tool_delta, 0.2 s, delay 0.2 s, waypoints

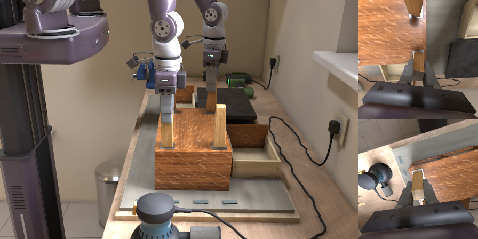R -27 352 856, 0 100 0, 8 0 100, 28. L 108 352 1106, 0 100 -1, 24 1 97, 28. Base. Camera 589, 0 39 92, 100 -1 0

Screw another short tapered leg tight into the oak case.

R500500500500500607472 L499500500499500608472 B500500500
